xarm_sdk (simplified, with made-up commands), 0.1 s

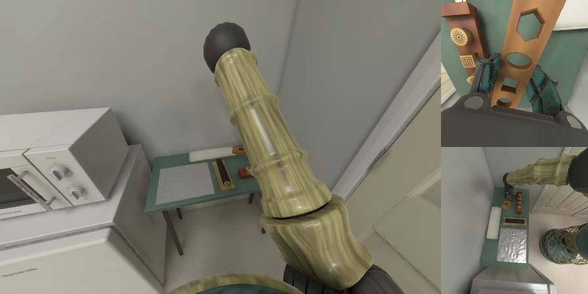R 666 -608 819, 0 1 -100, 79 -62 -1, 58. Head -31 35. Camera 126 -46 1376, 70 -42 -58, -51 -86 0
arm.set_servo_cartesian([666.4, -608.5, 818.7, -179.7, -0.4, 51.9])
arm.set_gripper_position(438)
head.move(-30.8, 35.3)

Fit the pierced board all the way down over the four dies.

arm.set_servo_cartesian([663.4, -608.6, 820.5, -179.6, -0.3, 38.9])
arm.set_gripper_position(367)
head.move(-30.7, 35.2)
